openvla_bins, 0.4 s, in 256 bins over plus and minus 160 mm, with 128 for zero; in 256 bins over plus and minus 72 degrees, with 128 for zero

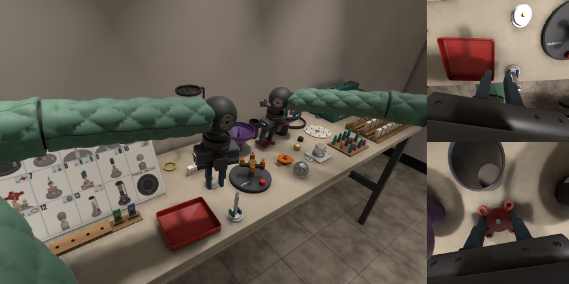R 226 -9 1086, -15 76 64, 79 -30 54, 46. L 5 113 691, -3 85 53, 96 -13 27, 24. Camera 587, 4 -84 -54

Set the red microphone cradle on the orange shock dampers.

130 76 93 128 128 128 85 128 128 128 128 128 128 57
